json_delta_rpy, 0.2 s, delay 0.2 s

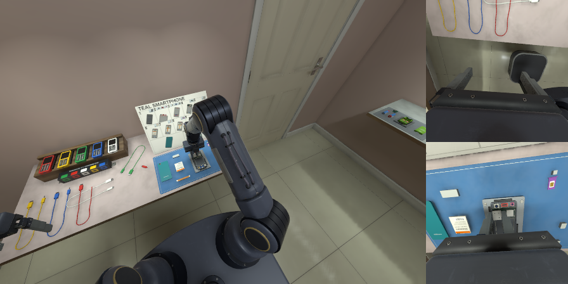R 540 -127 32, 1 6 -100, 0 -100 -6, 19. L 324 470 225, 0 0 -100, 0 -100 0, 110. Base. Head -24 50. Camera 43 -30 736, 59 -26 -76, -40 -92 0

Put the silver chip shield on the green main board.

{"right": {"position": {"x": -0.4, "y": 0.1, "z": -1.7}, "grip": 0.14}}
